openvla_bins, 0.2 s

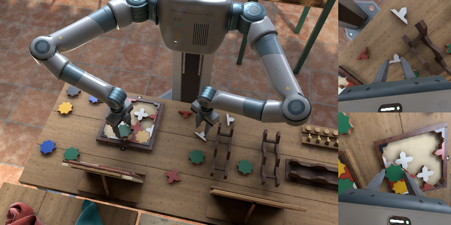R -213 79 1548, 0 53 85, 57 -70 44, 69. L 157 75 1559, 0 53 85, 71 60 -38, 42. Base. Camera 1429, -1 -53 -85

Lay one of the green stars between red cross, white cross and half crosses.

130 130 133 128 128 128 117 130 131 133 128 127 126 83 128 128 128
